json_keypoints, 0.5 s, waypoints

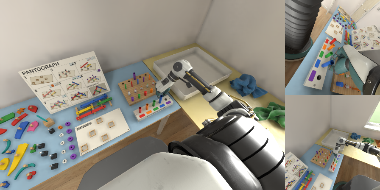R 362 -346 111, 0 0 -100, 11 99 0, 5, tips 15 32 124, 16 60 126, 7 44 66, -10 42 59, -21 41 53. Base. Head -29 54. Camera 68 -41 702, 50 -28 -82, -48 -88 1
{"arm": {"points": [361.7, -346.0, 231.4, 360.2, -358.0, 111.3, 362.9, -333.0, 111.4], "thumb": [15.1, 31.8, 124.4], "index": [15.9, 59.8, 125.6], "middle": [6.7, 44.1, 66.3], "ring": [-9.6, 41.8, 58.9], "little": [-21.3, 41.1, 53.4]}, "base": [0.0, 0.0, 0.000], "head": [-0.503, 0.934]}

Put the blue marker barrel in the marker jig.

{"arm": {"points": [362.7, -344.6, 211.3, 360.5, -355.8, 91.4, 362.6, -335.9, 91.2], "thumb": [15.7, 37.4, 123.2], "index": [16.8, 54.7, 124.2], "middle": [6.7, 44.0, 66.1], "ring": [-9.7, 42.0, 58.6], "little": [-20.9, 41.1, 53.4]}, "head": [-0.503, 0.932]}
